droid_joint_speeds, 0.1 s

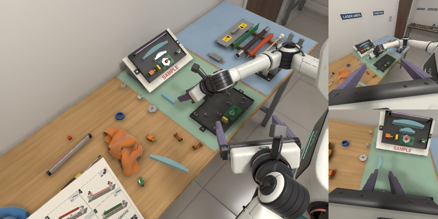R joints 71 32 -77 99 -140 86 75, 607 -157 75, 58 -12 -80, -19 -98 1, 40. L joints 76 53 -17 143 -76 81 43, 307 74 390, 44 -75 -50, -82 -56 13, 128. Torso joints 340. Base. Camera 267 499 963, 34 -49 -80, -84 -54 -2

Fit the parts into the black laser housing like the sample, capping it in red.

[0.09, -0.38, 0.03, -0.94, 0.05, -0.38, -0.41, 0.69, 0.01, 0.00, 0.00, 0.00, 0.00, 0.00, 0.00, 0.00, 0.000, 0.000, 0.000, 0.00]
